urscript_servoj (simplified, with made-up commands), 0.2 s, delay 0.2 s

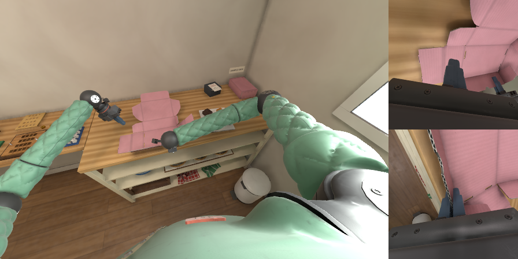R joints 70 31 -104 121 31 -83 11, 621 -3 33, 51 -1 -86, 86 -2 51, 3. L joints 42 43 -41 97 75 -91 28, 795 269 120, 0 -37 -93, -16 -92 36, 0. Torso joints 807. Base. Head -15 49. Camera 138 -17 712, 63 -17 -76, -26 -97 0
right: servoj([1.2152, 0.5425, -1.8185, 2.1149, 0.5397, -1.4570, 0.1930])
right: rq_move(249)
left: servoj([0.7343, 0.7551, -0.7105, 1.6897, 1.3113, -1.5882, 0.4825])
left: rq_move(255)
set_torso([0.807])
set_base([0.000, 0.000, 0.0000])
set_head([-0.2605, 0.8552])

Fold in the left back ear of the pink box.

right: servoj([1.2122, 0.5435, -1.8184, 2.1102, 0.5430, -1.4508, 0.1927])
right: rq_move(255)
left: servoj([0.7745, 0.6539, -0.7085, 1.4506, 1.3095, -1.5501, 0.4661])
left: rq_move(254)
set_base([0.000, 0.000, -0.0001])
set_head([-0.2578, 0.8551])
